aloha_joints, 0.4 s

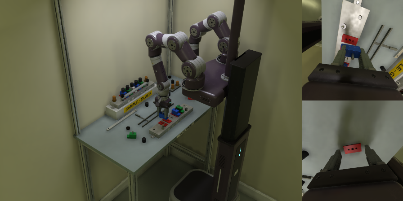R joints 5 39 76 70 -1 -5 -123, 299 -208 34, -1 0 -100, -88 -48 1, 72. L joints -2 45 46 111 -2 -22 -80, 269 179 95, 1 -1 -100, 99 11 1, 41. Torso joints 933. Base. Camera -790 1575 1382, 53 -64 -56, -77 -64 0
[-0.034, 0.779, 0.797, 1.933, -0.034, -0.383, -1.395, 0.44, 0.082, 0.687, 1.318, 1.226, -0.012, -0.082, -2.141, 0.77, 0.933, 0.000, 0.000, 0.000]

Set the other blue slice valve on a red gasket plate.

[0.032, 0.828, 0.835, 1.907, -0.007, -0.442, -1.591, 0.33, 0.081, 0.687, 1.318, 1.226, -0.004, -0.082, -2.148, 0.77, 0.933, 0.000, 0.000, 0.000]
